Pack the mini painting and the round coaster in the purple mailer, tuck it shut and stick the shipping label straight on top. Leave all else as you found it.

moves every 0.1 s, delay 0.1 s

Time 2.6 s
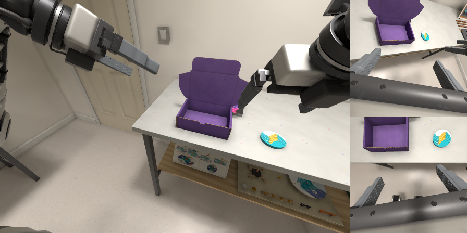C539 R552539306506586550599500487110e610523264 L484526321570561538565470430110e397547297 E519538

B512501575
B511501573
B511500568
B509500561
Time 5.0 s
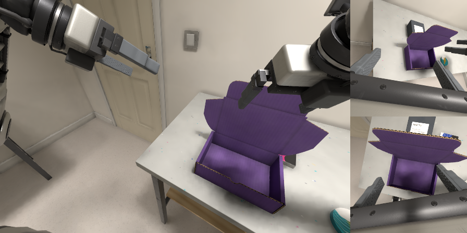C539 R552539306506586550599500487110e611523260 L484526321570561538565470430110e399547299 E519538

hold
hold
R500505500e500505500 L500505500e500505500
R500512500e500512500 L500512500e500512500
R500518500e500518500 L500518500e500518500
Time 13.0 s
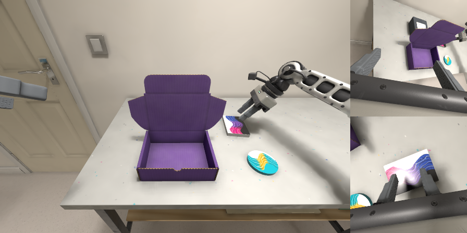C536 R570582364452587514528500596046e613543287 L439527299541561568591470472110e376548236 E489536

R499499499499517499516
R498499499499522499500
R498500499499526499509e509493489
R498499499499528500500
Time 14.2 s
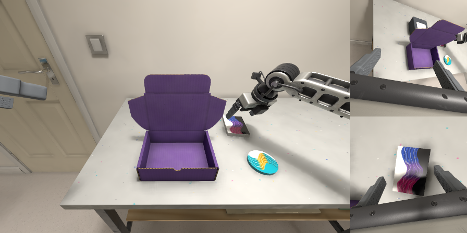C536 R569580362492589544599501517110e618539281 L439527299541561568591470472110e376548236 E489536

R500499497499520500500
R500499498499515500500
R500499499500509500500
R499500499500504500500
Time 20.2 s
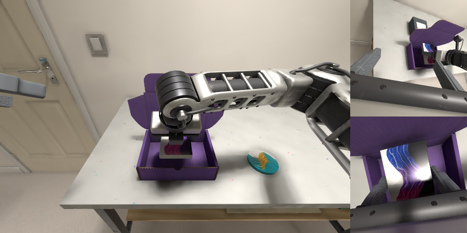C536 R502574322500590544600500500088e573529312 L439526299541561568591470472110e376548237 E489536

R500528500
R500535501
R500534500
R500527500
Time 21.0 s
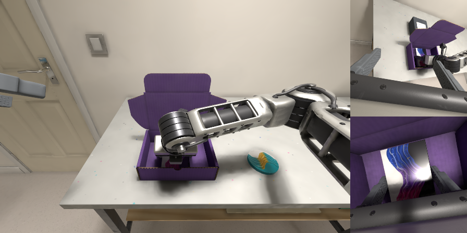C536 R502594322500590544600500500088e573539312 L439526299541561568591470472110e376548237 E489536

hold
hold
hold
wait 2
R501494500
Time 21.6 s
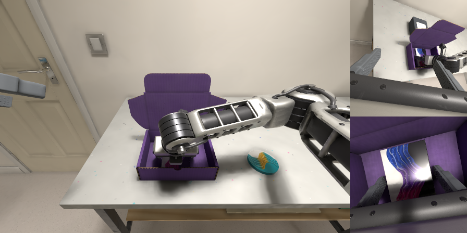C536 R502594322500590544600500500100e573540312 L439526299541561568591470472110e376548237 E489536

R501487499
R502478498e502485500
R502470497500499500500
R503460497500496500500
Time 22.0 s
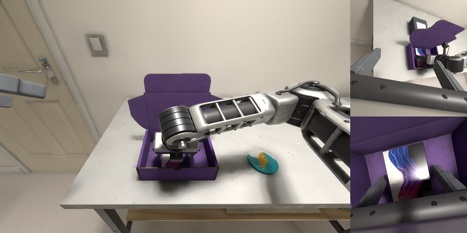C536 R503589322500590544600500500100e573537312 L439527299541561568591470472110e376548237 E489536

R503454497500494500504
R503450498502491500500
R502449498502488500503
R502450499502486500500
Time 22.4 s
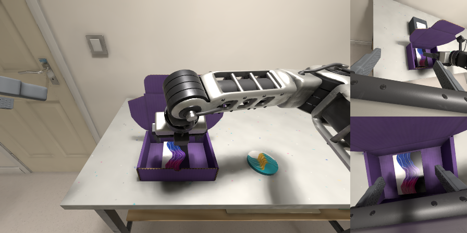C536 R504570321496589545600500510104e576527311 L439527299541561568591470472110e376549236 E489536

R502451500502485501503
R502457500502486501500
R501464500502488501500e509484492
R501475500502492500500
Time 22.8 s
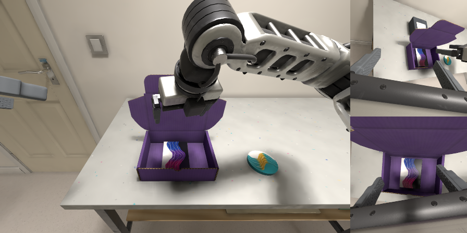C536 R505551320486588546596500528110e582519308 L439527299541561568591470472110e376549236 E489536

R500484499501495500500
R500492500
R500498500500499500500
R500500500
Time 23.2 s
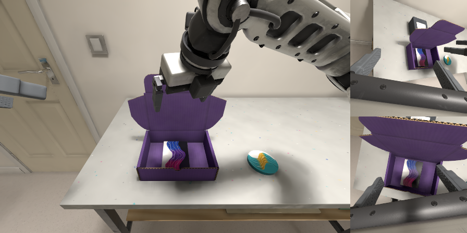C536 R505541320481587546592500539110e583515307 L439527299541561568591470472110e376548237 E489536

hold
B498500499
B491500489
B479500472
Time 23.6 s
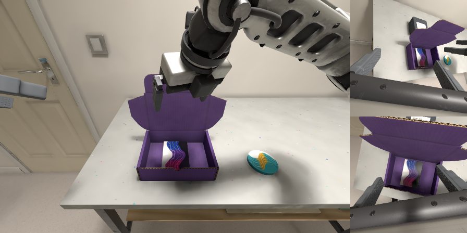C536 R505541320480587546592500539110e584515306 L439527299541561568591470472110e376548236 E489536

R502499499 B466501456
L502499498 B459502447
B459502448
B468502458
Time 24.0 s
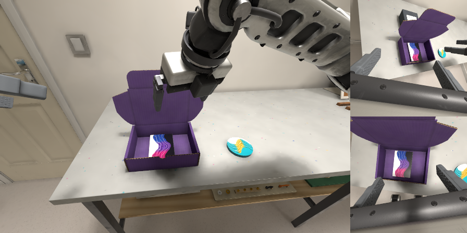C536 R505541320480587546592500539110e584515307 L439527299541561568591470472110e376548237 E489536

B482501475
hold
R498502502 L498501502
hold
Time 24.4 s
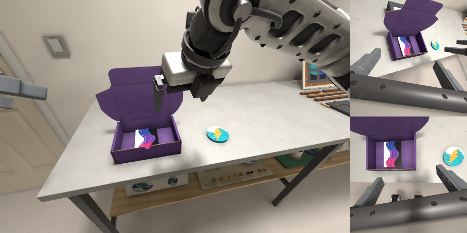C536 R505541320480587546592500539110e584515307 L439527299541561568591470472110e376548237 E488535

hold
hold
hold
R504503502 L499503505499501502500
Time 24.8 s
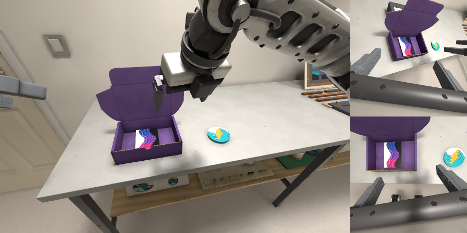C536 R505541320481587546592500539110e584515307 L439527299541561568591470472110e376548236 E489536

R508508505500501500500 L497505510498503504483
R515514510500502500500 L495509518497505507500
R520518513500503500500 L492513525495508509464
R527524517500504500500 L490517533493510512500
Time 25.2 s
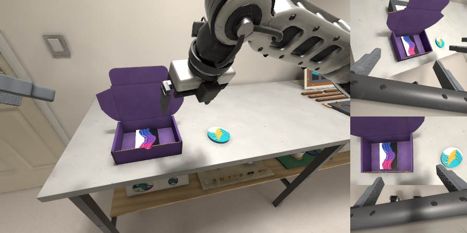C536 R510545323481587546593500537110e587518306 L437530304540566564592476468110e377548240 E489536

R531529519500504500500 L488520539493511515460
R533530521500505500500 L488521541493511516460
R534530521500505500500 L487520539493511515469e512488526
R534530521500505500500 L488517534493510513500e510486521
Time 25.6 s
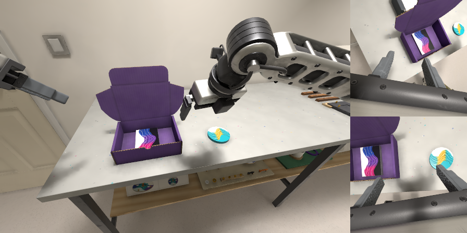C536 R523558332485587547595500531110e599526300 L432538321534580549589491454045e383547253 E489536

R534531520500504500500 L490513527495508511500
R534531521500504500500 L493509519497505508500
R533529520501505500500 L495506512498503505500e504492507
R528525517501504500500 L498503506
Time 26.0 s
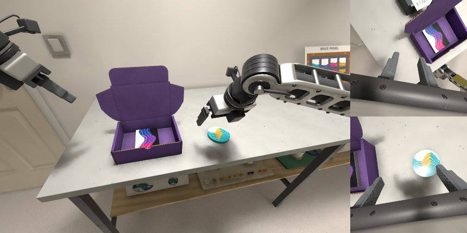C536 R536569340487587548597500526110e610533291 L428543331527588540584499446040e387542261 E489536

R523521514500503500500
R517515510500503500500
R511509507
R505504503
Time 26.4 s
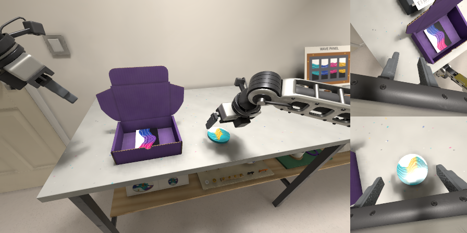C536 R547579346490587549598500520110e615537285 L428544332526588539583500445040e387541262 E489536

hold
R500500500
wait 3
R499500500
R499500501
hold
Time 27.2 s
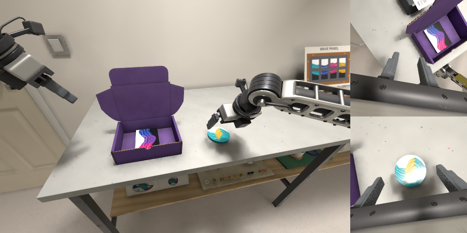C536 R547580347490587549598500520110e616537284 L428544332526588539583500445040e387541262 E489536

hold
hold
R499506501
R499513504
R499521506
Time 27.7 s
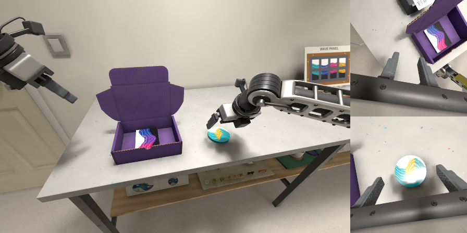C536 R547581347490587549598500520110e615537285 L428544332526588539583500445040e387541262 E489536

R499525507
R499525506
R499521505e496503504
R499515504
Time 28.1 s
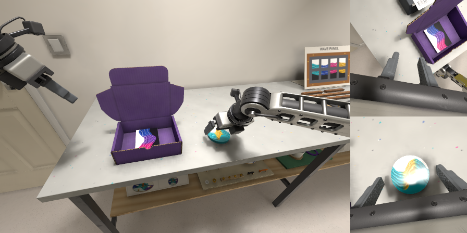C536 R547591350490587549598500520110e614541286 L428544332526588539583500445040e387541262 E489536

R500509503
R500505501
hold
hold
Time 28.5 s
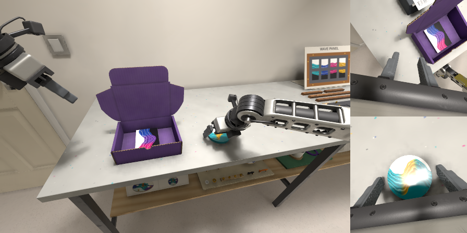C536 R546595351490587549598500520110e613541287 L428544332526588539583500445040e387541262 E489536

R500500500500500500460
R500500500500500500460
R500500500500500500460
R500500500500500500490
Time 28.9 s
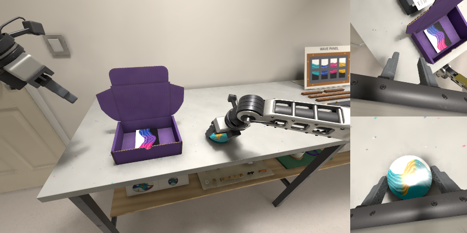C536 R546595351490587549598500520089e613541287 L428544332526588539583500445040e387541262 E489536

R500500500500500500490
R500500500500500500490
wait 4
R500495499
R499488499500499500500
R494481498500497500500
R488476497500496500500
R477473496500495500500
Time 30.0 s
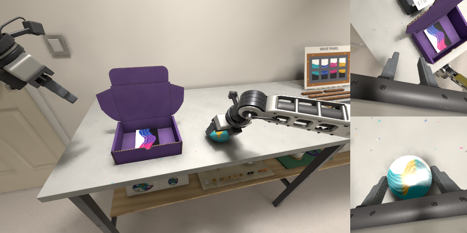C536 R546592351489587549598500521089e613540287 L428544332526588539583500445040e387541262 E489536

R468472495500495500500
R459474494500494500500
R453477494500494500500e472490527
R450481493500494500500
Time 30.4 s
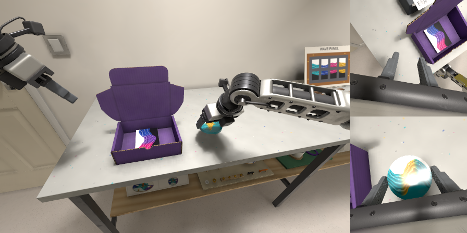C536 R532579348485587548596500530089e607538294 L428544332526588539583500445040e387541262 E489536

R449485491500494500500
R449491488500494500500
R449495486500494500500
R449498486500494501500
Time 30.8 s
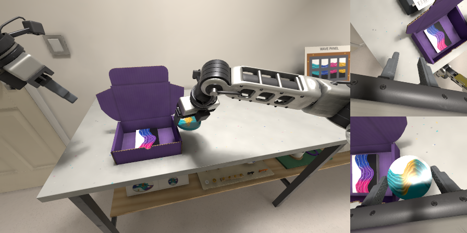C536 R513573345482587546593500537089e591534306 L428544332526588539583500445040e387541262 E489536

R449500487500494501500
R452502491500494500500
R456503496501494500500e461499510
R463504501501495501500e469497505
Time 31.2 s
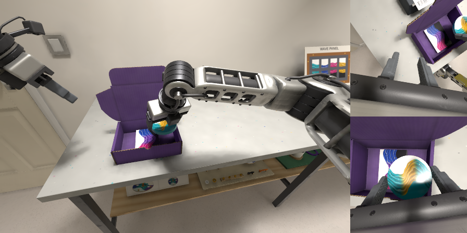C536 R489573339477587544589500546089e573534313 L428544332526588539583500445040e387541262 E489536

R471503504500496501500e475500504
R480503505500497500500e483502502
R487502504500498500500
hold
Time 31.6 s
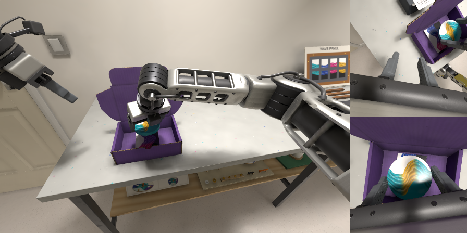C536 R476574340475587543586500551089e561534314 L428544332526588539583500445040e387541262 E489536

R499500500
hold
hold
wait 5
R501506500
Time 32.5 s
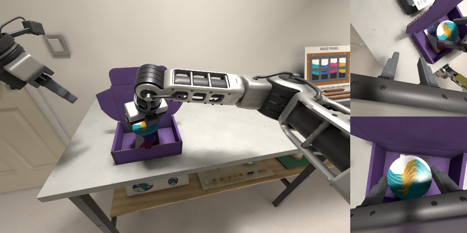C536 R474575341474587543585500552089e560534314 L428544332526588539583500445040e387541262 E489536

R500513500
R500523500
R500529500
R500527500
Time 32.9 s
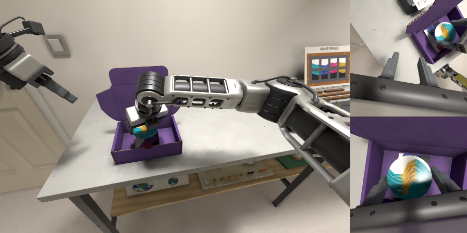C536 R474580341474587543585500552089e560537314 L428544332526588539583500445040e387541262 E489536

R500521500
R500513500
R500507500
R500503500
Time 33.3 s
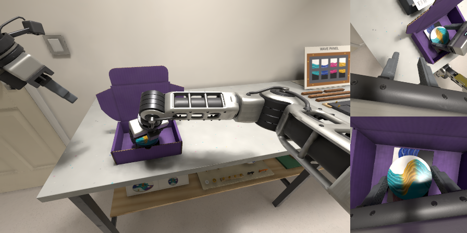C536 R474589341474587543585500552089e561542314 L428544332526588539583500445040e387541262 E489536

R500501500500500500512
hold
hold
hold
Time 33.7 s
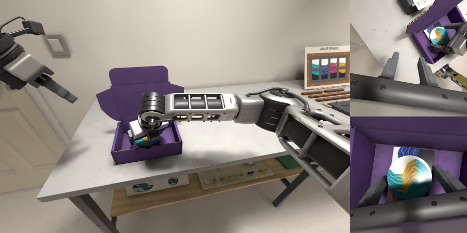C536 R474590341474587543585500552101e561542314 L428544332526588539583500445040e387541262 E489536

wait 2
R501494499 L502499502500503502500
R502485499500499500500 L506498505500507504500e504489507
R505474499500497499500 L511496509499513507500e508483512
R509465499500495498500 L514495512498517510500e513479518
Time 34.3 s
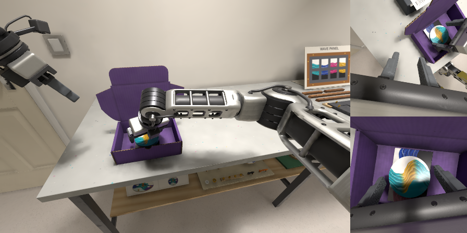C536 R475586341474587542585500553101e561541314 L429543334525590537579503439040e388539263 E489536

R515461500500490496500e505488500 L517495515498521512500e518474520
R521459503500485494500e519476497 L517495517498523513500e521469521
R526460505499479492500 L513496520498524514500e525474521
R529460507499476490500 L509498521498524514500e527477520
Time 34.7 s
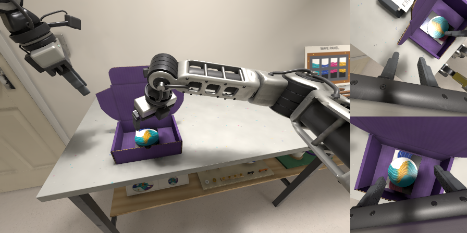C536 R482569341473588538574494567101e567533314 L436541341518595526554513417040e395529271 E489536

R530465508499474489500 L503502520498521512500e524480516
R530464511500474489500 L498503518499518510500e519485511
R531467515500474489500 L496503513499513507500
R530470519500474489500 L497502509500507505500
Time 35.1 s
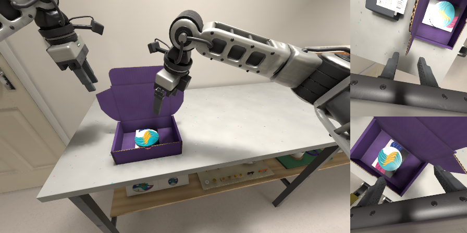C536 R495553345475593527542485590101e575523311 L437542349509598519525517404040e406520278 E489536

R528475525500474489500 L499501504500503502500
R525479529500474489460 L500500501
R518487530500476490460 L500500500500500500500
R511494529500479491460
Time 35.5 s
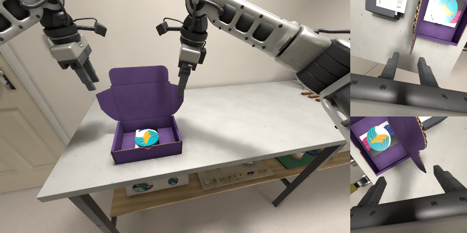C536 R506543355480596519507482598099e574518310 L437542351507598518520517403040e408519280 E489536

R504499523500484493472
R500501516501490496500
R499502509501495498500
hold
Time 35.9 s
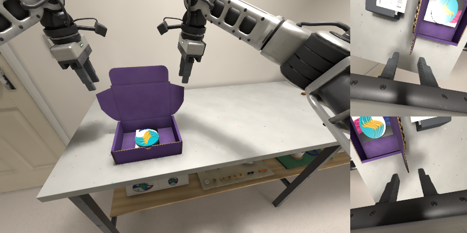C536 R509542365486598514481483597040e566515311 L437542350507598519520517403040e408519280 E489536

hold
hold
hold
R499506500497500499500 L500505500497500499500
R499512500493500498500 L501512500493500499500
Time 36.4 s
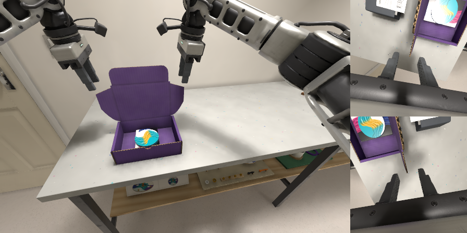C536 R509542365486598514480483597040e565515312 L437542350507598518520517403040e408519280 E489536

R498519500490500498500 L502520500490500498500
R497523499490500498500 L502523500490500498500
R497521499492500498500 L502520500492500499500
R498515499495500499500 L502515500495500499500
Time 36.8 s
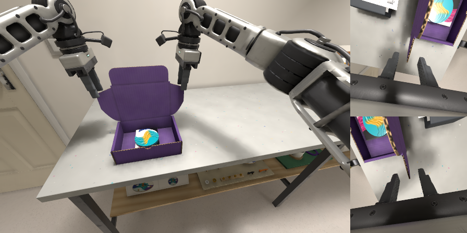C536 R507551365489599500480498598040e559518313 L437551350510599505520503402040e413521283 E489536

R500507500 L501508500
hold
hold
R500500500500500500460 L500499500500500500460
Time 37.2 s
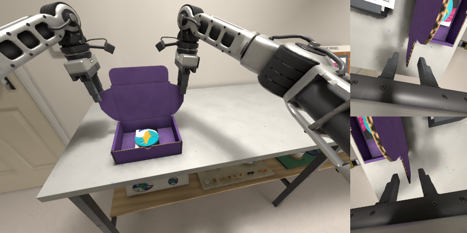C536 R507553365490599497480500598040e557519313 L438554350510599502520500402040e414523284 E489536

hold
hold
hold
L500500500
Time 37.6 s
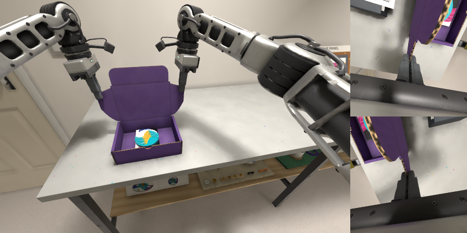C536 R507554365490599497480501598002e557519313 L438553350510599502520500402002e414523284 E489536

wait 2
R500500499500503500500 L501500499500497500500
R500500497500506500500 L501500498500494500500
R499500496500511500500 L502500497500490500500
R499500494500515500500 L503500495500485500500
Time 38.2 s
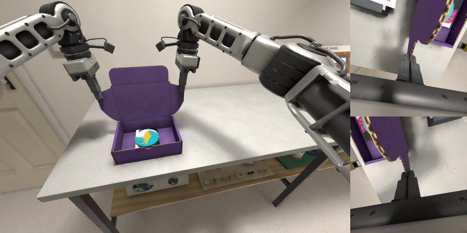C536 R507554365490599498483500598002e558520313 L438553350510599502523500403002e413523283 E489536

R499500493500517500500 L504500494500483500500
R499500493500518500500 L504500494500482500500
R498500493500519500500 L504500494500481500500e492497495
R498500493500519500500 L505500494500481500500e493494495
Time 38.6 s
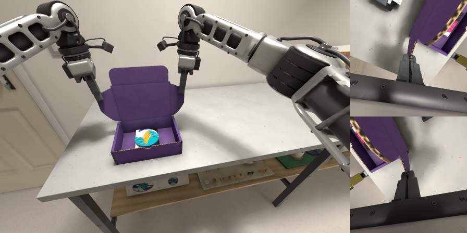C536 R508554362489599501508500600002e562520313 L439554348509599505547500412002e410524282 E489536

R497500493500519500500 L505500494500481500500
R497500493500519500500 L506500495499481500500
R496500493500519500500 L506500495499481500500
R496500493500519500500 L506500495500481500500
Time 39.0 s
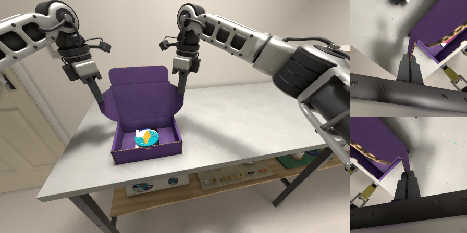C536 R507553360490599504532500595002e565520313 L440553345508599507567500426002e407522280 E489536

R496500494500519500500 L506500496500481500500
R495500494499519500500 L507500497500481500500
R495500494499519500500 L507500497500481500500
R495500494500519500500 L507500497500481500500
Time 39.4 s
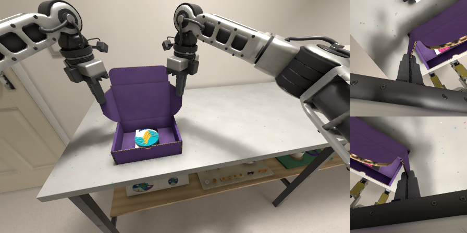C536 R505553357491599506560500580002e566520313 L443553343505599509587500450002e406522279 E489536

R494500495500518500500 L507500498500481499500
R494500495500518500500 L507500498500481499500
R494500496500519500500 L508500499500481500500
R494500496500518500500 L508500499500482500500
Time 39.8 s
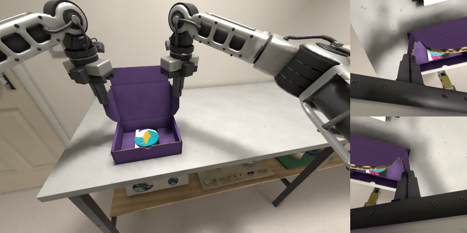C536 R503553354493599509580500560002e565519313 L446553342502599510597500477002e407522279 E489536

R494501495501517501500 L508501497502483499500
R494502493504517502500 L508502495505484500500
R495504490507515503500 L508504493508485500500
R497506488510514504500 L508506491511486500500
